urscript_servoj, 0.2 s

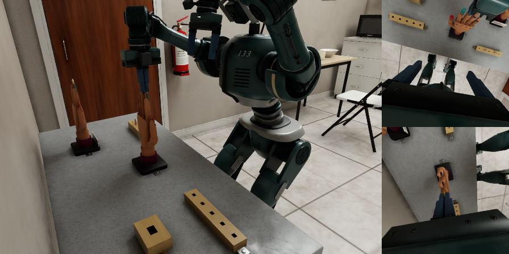R joints 117 15 -96 82 -64 94 -24, 458 -20 289, 0 2 -100, -100 -2 0, 1. L joints 132 19 -76 110 -53 101 -79, 270 19 384, 19 1 -98, 5 -100 0, 109. Torso joints 310. Base. Camera 740 773 510, -45 -80 -40, -87 50 -3
servoj([2.0384, 0.2614, -1.6673, 1.4258, -1.1233, 1.6478, -0.4251]) # right
rq_move(252) # right
servoj([2.3073, 0.3232, -1.3306, 1.9194, -0.9320, 1.7574, -1.3727]) # left
rq_move(1) # left
set_torso([0.310])
set_base([0.000, 0.000, 0.0000])

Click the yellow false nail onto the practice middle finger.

servoj([2.0393, 0.2572, -1.6661, 1.4159, -1.1222, 1.6524, -0.4295]) # right
rq_move(218) # right
servoj([2.3070, 0.3233, -1.3309, 1.9208, -0.9324, 1.7566, -1.3721]) # left
set_base([0.000, 0.000, 0.0003])
